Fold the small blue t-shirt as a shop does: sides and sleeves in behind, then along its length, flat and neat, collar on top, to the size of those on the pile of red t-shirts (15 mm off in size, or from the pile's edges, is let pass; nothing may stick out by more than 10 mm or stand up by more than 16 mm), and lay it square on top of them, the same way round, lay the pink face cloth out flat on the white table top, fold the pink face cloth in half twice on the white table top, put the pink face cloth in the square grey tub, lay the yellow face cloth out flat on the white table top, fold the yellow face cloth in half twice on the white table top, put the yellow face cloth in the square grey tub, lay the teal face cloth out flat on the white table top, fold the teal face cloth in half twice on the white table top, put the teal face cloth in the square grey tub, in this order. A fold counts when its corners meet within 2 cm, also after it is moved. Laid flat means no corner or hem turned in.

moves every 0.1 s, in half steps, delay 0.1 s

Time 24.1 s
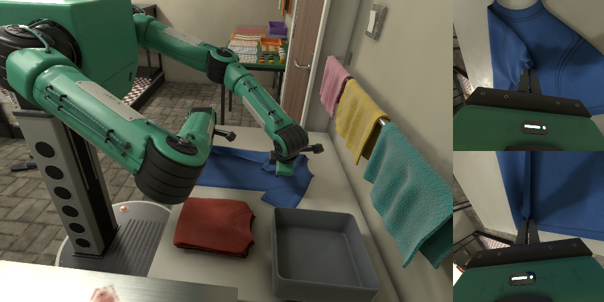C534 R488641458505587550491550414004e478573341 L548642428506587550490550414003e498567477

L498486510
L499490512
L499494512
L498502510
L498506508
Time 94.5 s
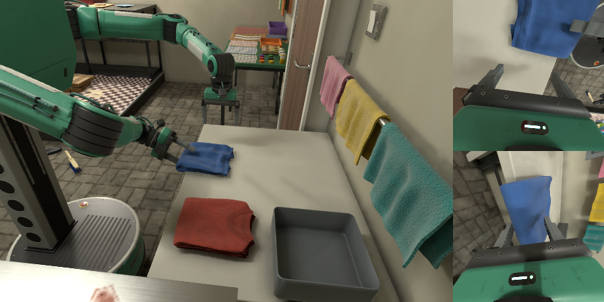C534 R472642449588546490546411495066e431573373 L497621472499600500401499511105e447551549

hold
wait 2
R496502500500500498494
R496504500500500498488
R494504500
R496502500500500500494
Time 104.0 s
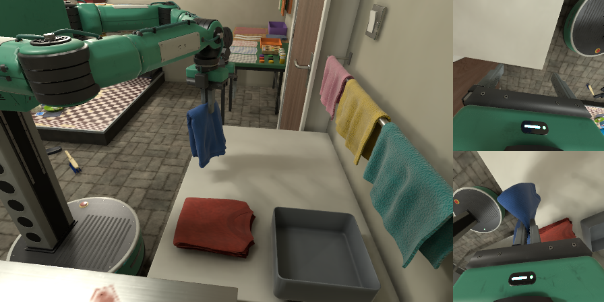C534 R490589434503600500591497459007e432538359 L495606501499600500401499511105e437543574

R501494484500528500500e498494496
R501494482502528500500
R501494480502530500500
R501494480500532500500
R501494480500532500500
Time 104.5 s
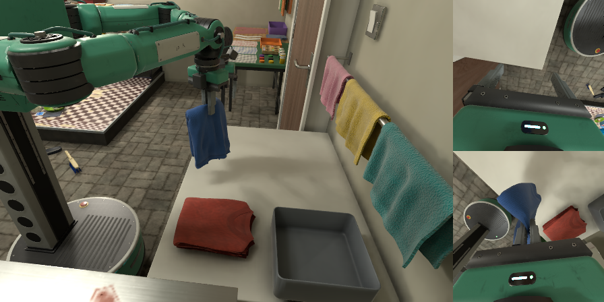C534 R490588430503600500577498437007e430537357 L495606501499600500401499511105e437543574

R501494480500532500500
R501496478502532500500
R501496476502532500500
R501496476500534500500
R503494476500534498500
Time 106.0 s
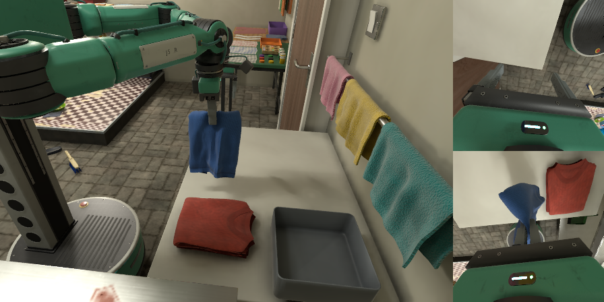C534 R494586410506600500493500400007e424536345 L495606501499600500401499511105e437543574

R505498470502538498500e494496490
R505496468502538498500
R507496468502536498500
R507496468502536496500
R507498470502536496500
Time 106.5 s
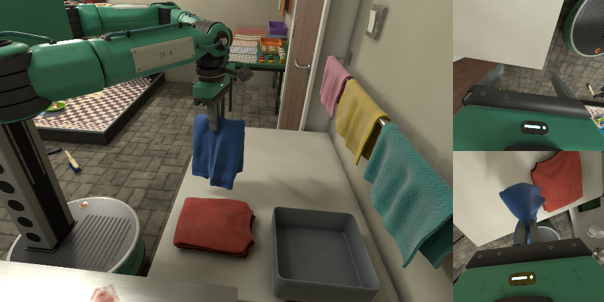C534 R496586403507600500463503407007e421536341 L495606501499600500401499511105e437543574

R505498470502536498500
R507496470502536498500
R507496470502536498500
R507498470504534496500e496500492
R509498470506532494500e489498486
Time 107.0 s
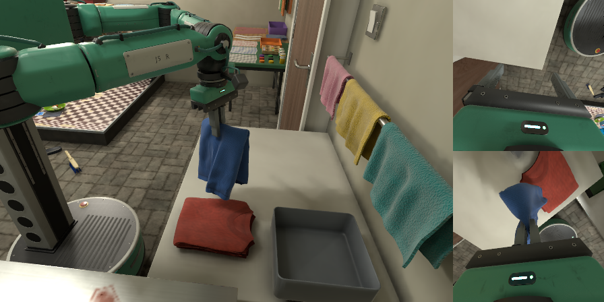C534 R498585394510600499433506426007e419537337 L495606501499600500401499511105e437543574

R509498470506532490500
R509500470506532490500
R511498469506532490500
R511498469506530490500
R511498471506528490500
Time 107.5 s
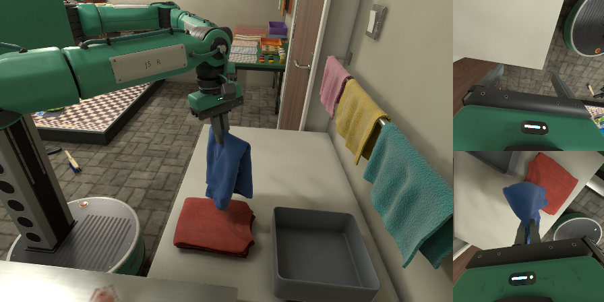C534 R501586386517599500415515449007e415537333 L495606501499600500401499511105e437543574

R511500473506528490500
R511500471506528490500
R511500473506528492500
R511498475504526492500
R511500477504526492500e496500496
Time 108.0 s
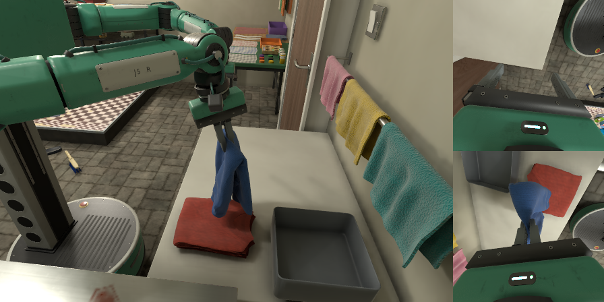C534 R505586378525597500407524474007e412539329 L495606501499600500401499511105e437543574

R511500477506526492500e494500494
R509500478506524492500
R509498482504522492500
R507500484504520490500
R509500486503516488500
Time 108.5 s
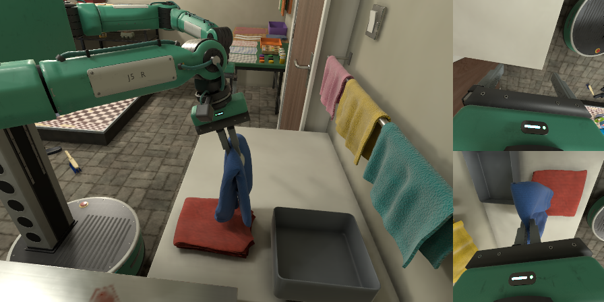C534 R508587373531595498405531494007e410539327 L495606501499600500401499511105e437543574

R507502486501512486500
R507502488501510486500
R506504490501508484500
R506502492501506484500
hold
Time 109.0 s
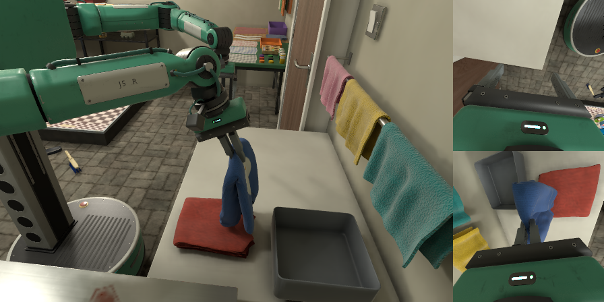C534 R511587369541591495409542507007e407541324 L495606501499600500401499511105e437543574

hold
hold
hold
hold
R498498502
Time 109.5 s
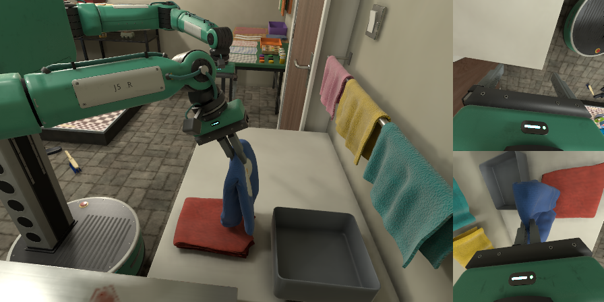C534 R511588368546589495412547509007e406542323 L495606501499600500401499511105e437543574

R498498504
hold
hold
hold
hold
hold
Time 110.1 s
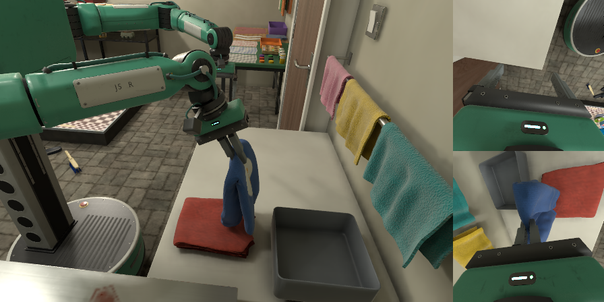C534 R511588369546589495412546509007e406542323 L495606501499600500401499511105e437543574

hold
hold
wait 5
R494496500502502504500
R492496500502500510500
R490496502501500516500
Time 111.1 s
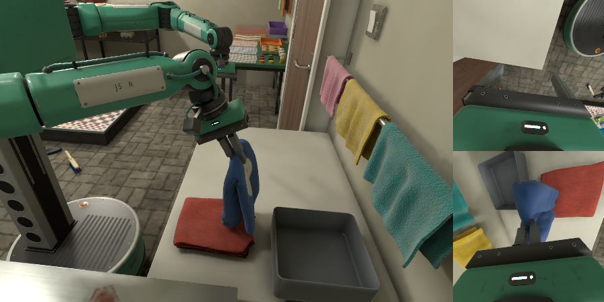C534 R511588369544590495411545510007e406542323 L495606501499600500401499511105e437543574

R488496503501500518500
R488496503503500522500
R486496503503500524500e523486525
R486494503503500526500
R484494501501502526500
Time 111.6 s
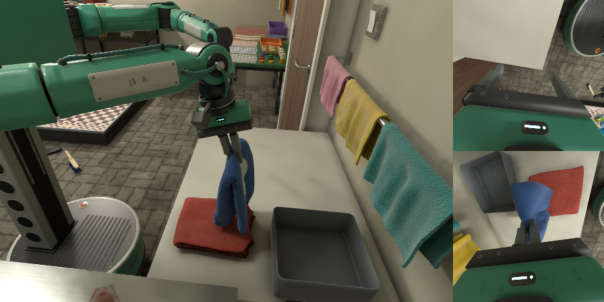C534 R508588369526596497404527510007e410540327 L495606501499600500401499511105e437543574

R484494503503500528500
R484498503503500528500
R484498501503500528500
R484496503501500528500
R484496501501500528500
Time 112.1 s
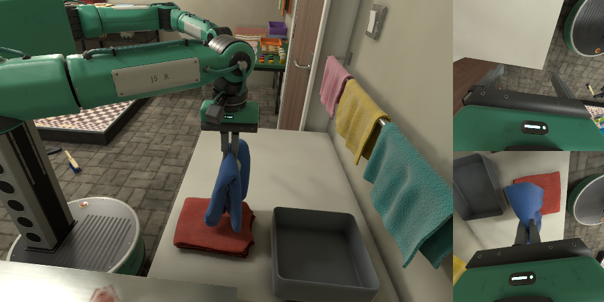C534 R505587369504600500401504510007e416538334 L495606501499600500401499511105e437543574

R486496503501500526500
R486498503503500522500
R488496501503500520500
R488496501501500516500
R490496500501500514500
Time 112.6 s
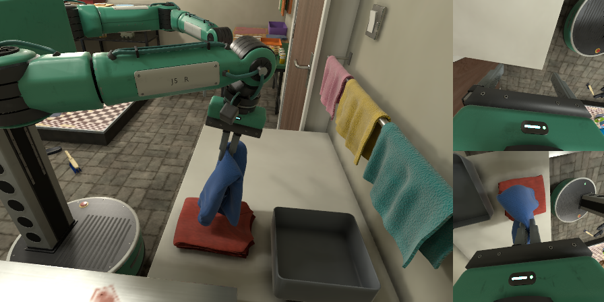C534 R502587370480598502403480510007e422538342 L495606501499600500401499511105e437543574

hold
R496498500
hold
hold
hold
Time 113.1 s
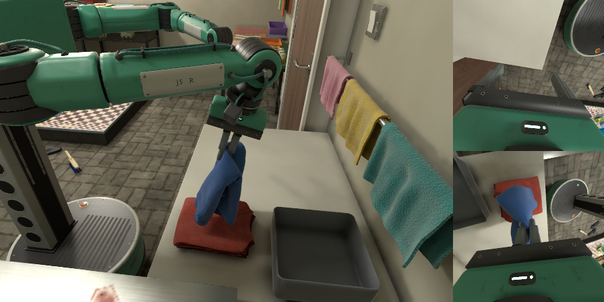C534 R501587370476597503404476510007e424539345 L495606501499600500401499511105e437543574

hold
hold
hold
hold
hold
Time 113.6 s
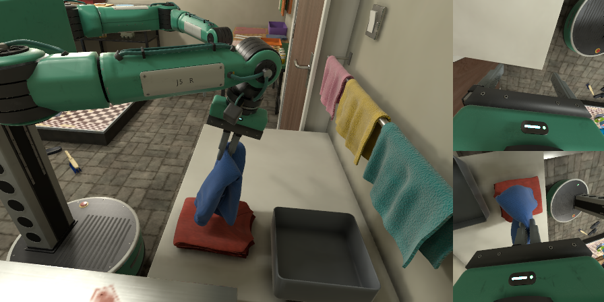C534 R501587370476597503404476510007e424539345 L495606501499600500401499511105e437543574

hold
hold
hold
R498498502
R500498510500500498500 L498500498
R503498518500500496500 L498500494
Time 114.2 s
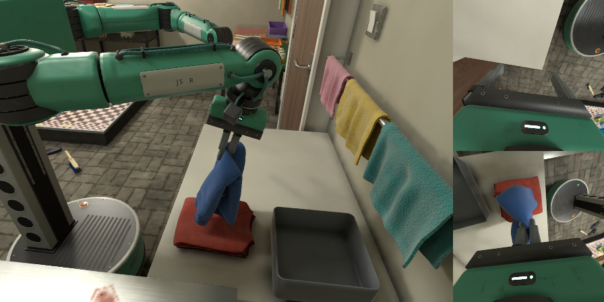C534 R501587370476597503404476510007e424539345 L495606501499600500401499511105e437543574

R503498522500500496500 L498500492
R505498522500500496500 L498500492
R505500522500500494500 L496502490
R505500524500500494500 L495502488
R505500524500500494500 L495502486
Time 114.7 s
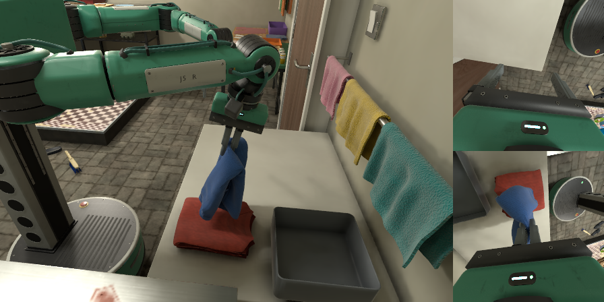C534 R503587375480598502403479510007e425539346 L495606499499600500401499511105e438544572

R507498526500500494500 L497502486
R507500526500502492500 L497504488
R507500528498500492500 L497502486
R505502528498500494500 L495502484
R507502530500500494500 L495502484
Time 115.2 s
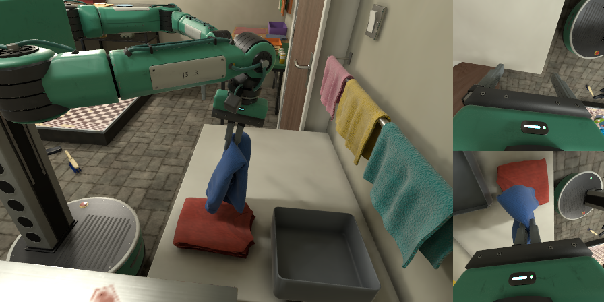C534 R506587382486599501402485511007e426539348 L495608495499600500401499510105e439545570

R507502528500500492500 L495504486
R507502528500500492500 L497504486
R507502530500500492500e509498518 L497502486
R507504532500500492500e511498520 L497502484
R509504532500500492500 L495502486
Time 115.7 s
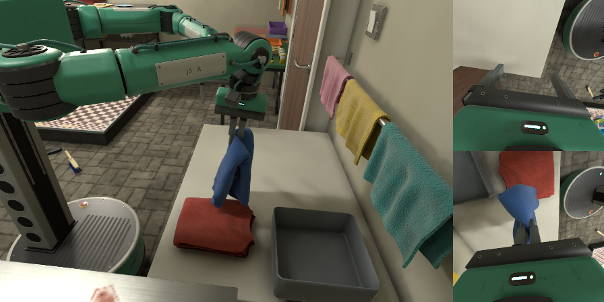C534 R508589389492600501401492511007e427539351 L494609491499600500401499511105e441545567

R509504530500500492500 L495504486
R509504530500500492500 L495504488
R509504532500500492500 L497502488
R510504534500500494500 L498500490
R512504534500500494500 L498502490
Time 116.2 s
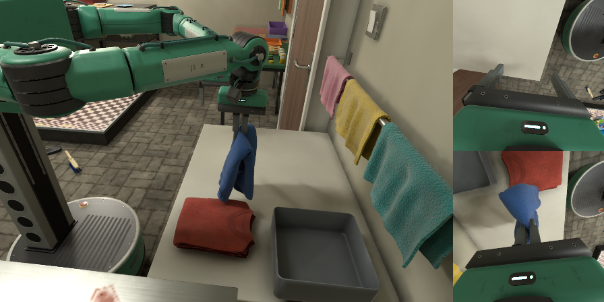C534 R512590398499600500401499511007e429540354 L494610488499600500401499511105e442546565

R514506535500500494500 L496502492
R514508537500500494500 L496500492
R514508539500500494500
R514508539500500494500 L498498498
R516510539500500494500e516500543
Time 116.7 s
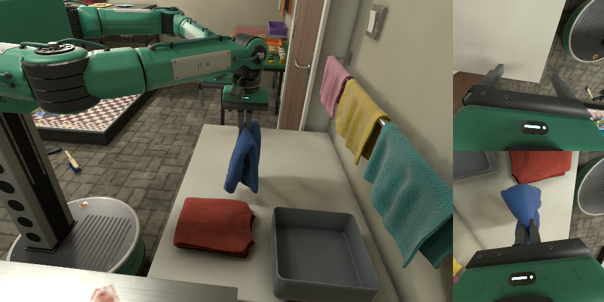C534 R515592406503600500401503510007e432541361 L494611486499600500401499511105e443546563

R516512539500500494500 Le502494496
R514512535498500494500
R511514532500500494500
R509516530500500494500
R509516526500500494500
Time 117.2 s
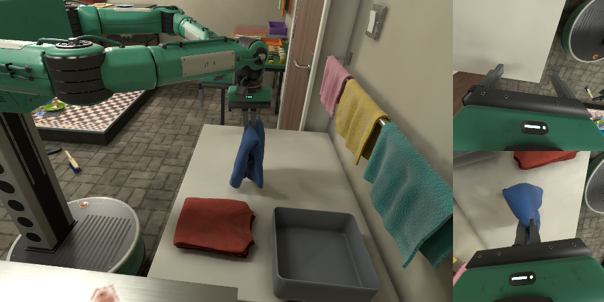C534 R520596417508600499401508510007e435542370 L494611486499600500401499511105e443545563

R503518522500500494500
R499522514500500494500
R492528510500500492500
R488534509500500492500
R482532505500500490500
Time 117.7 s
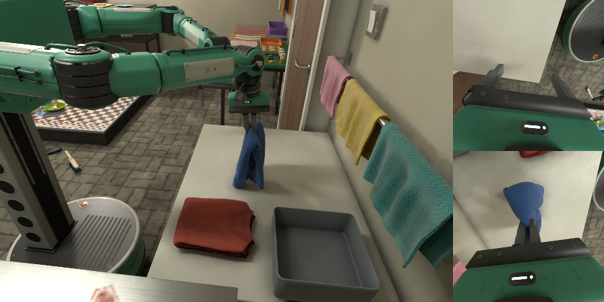C534 R522602422512599498401513510007e436545372 L494611486499600500401499511105e443545563

R478528503499500488500
R484516501
hold
hold
hold
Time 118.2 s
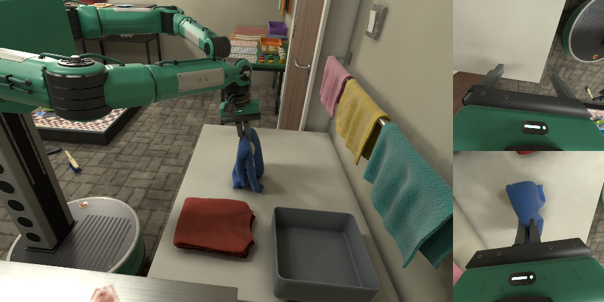C534 R518609423520598498403520510007e434548367 L494611486499600500401499511105e443545563

hold
hold
R498496496
hold
hold
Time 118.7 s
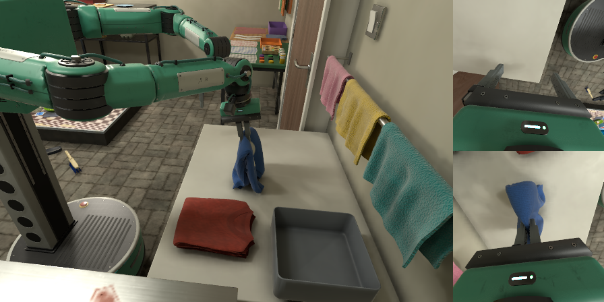C534 R519609423520598498403520510007e434548367 L494611486499600500401499511105e443545563

hold
R484506501498500492500
R470514503497500486500
R460518502499500482500
R458516502499500482500
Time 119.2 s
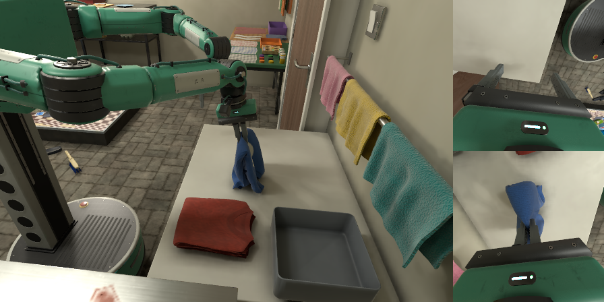C534 R517610424523597497403523510007e433548363 L494611486499600500401499511105e443545563

R460518502499500482500e489504470
R464520506499500482500
R466522504499500482500
R466524504497500482500
R468524501497500482500
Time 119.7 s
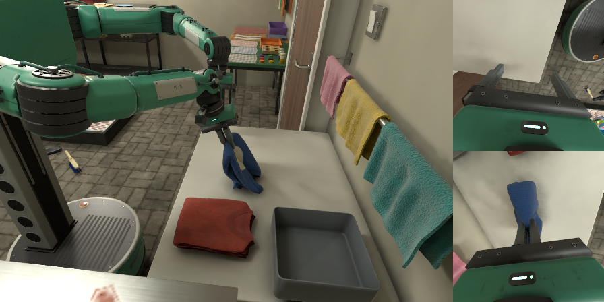C534 R506616425540591496409541510007e429550353 L494611486499600500401499511105e443545563

R468524503499500482500e489532484
R470524501499500482500e485548483
R470524501497500480500e483562487
R472524501497500480500e481560487
R470526503497500482500e475576489
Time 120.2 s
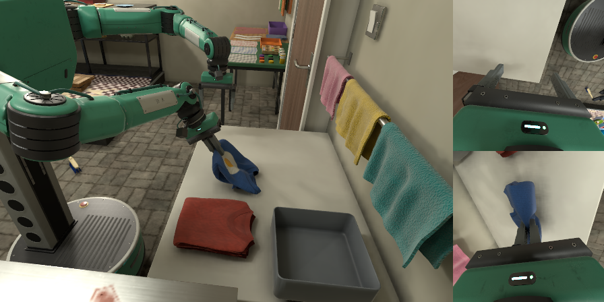C534 R499622425555583494417556509007e425559348 L494611486499600500401499511105e443545563

R472524503497500482500e470588491
R472524501499500480500e464592494
R472524501499500480500e462586496
R472524503497500480500e462580500
R472522503497500480500e460574502
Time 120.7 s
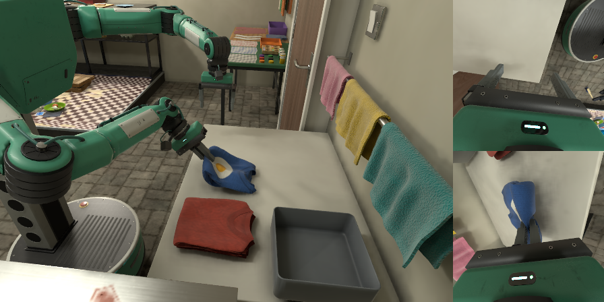C534 R492629426568573493428569508007e416580345 L494611486499600500401499511105e443545563

R472520501497500482500e458568502
R472518501499500482500e458564504
R472518503499500482500e458560504
R472518503497500482500e458556506
R472516501497500484500e458552506
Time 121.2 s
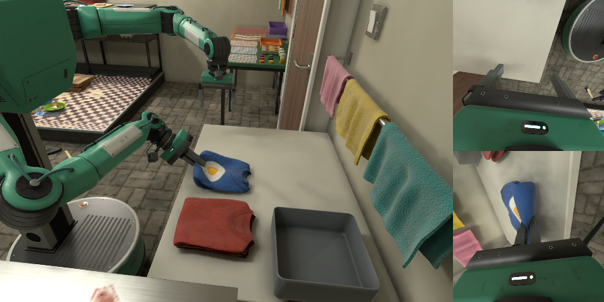C534 R486635427578562492439579507007e405598345 L494611486499600500401499511105e443545563

R470516503497500484500e458548506
R470512503499500484500e458544506
R472510503499500486500e460538506
R472508501500500490500e464534506
R472504503500500492500e470528505
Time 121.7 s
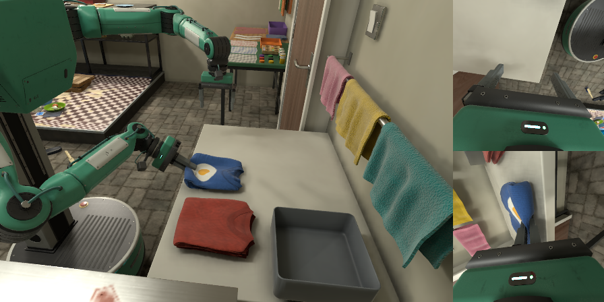C534 R478639427587549491451587505007e394610347 L494611486499600500401499511105e443545563

R472504503500500494500e472524505
R474504503498500494500e472522505
R474502501498500494500e472522505
R474502501500500494500e472522503
R474502501e472522505
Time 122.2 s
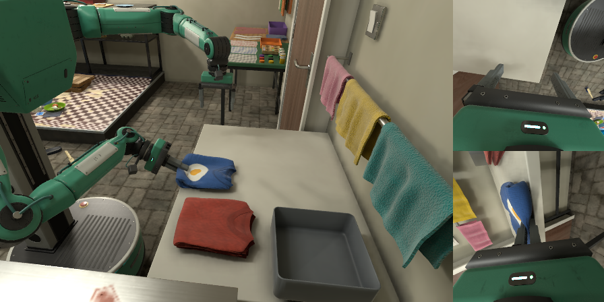C534 R471641428589544490456590504007e386617348 L494611486499600500401499511105e443545563

R474500503500500496500e472520505
R478498503500500496500e474518507
R486498503
R494500500
hold
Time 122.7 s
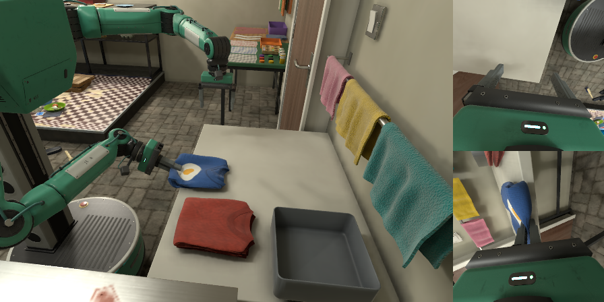C534 R466641429591541490459591504007e379622349 L494611486499600500401499511105e443546563

hold
hold
hold
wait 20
L495498482500500498500
L492500464
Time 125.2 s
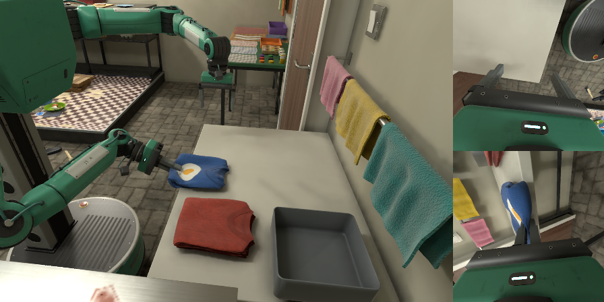C534 R466641429591541490459591504007e379622349 L494611486499600500401499510105e443546563

L490502446
L489502434500500498500
L487502425
L484502421500500496500
L484502417e519504433
